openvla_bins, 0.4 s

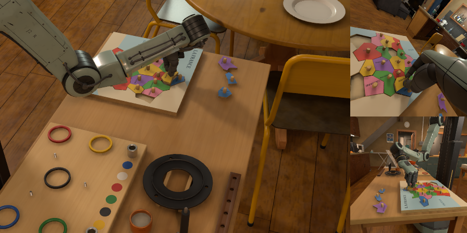R -18 -155 1579, -6 71 70, -34 -67 66, 0, tips 19 42 148, 22 67 150, 8 54 76, -14 51 67. Base. Camera 1019, 4 -73 -68

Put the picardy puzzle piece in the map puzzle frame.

128 131 132 128 126 126 0 128 128 128 128 128 128 128 128 128 128 128 128 128 128 128
